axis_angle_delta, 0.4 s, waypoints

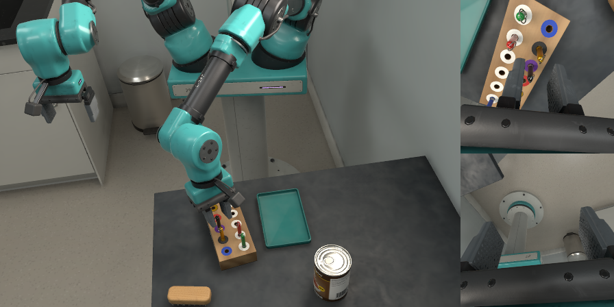R 663 -318 308, 0 0 -100, 0 -100 0, 94. L 806 12 116, 17 13 -98, 57 -82 -1, 30. Camera 1483 174 968, -71 -12 -69, -7 99 -10

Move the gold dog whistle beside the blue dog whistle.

right position: 0.0 0.0 0.0
left position: 1.4 0.5 -0.2; rotation: 0.86 -0.06 -0.51 0.1
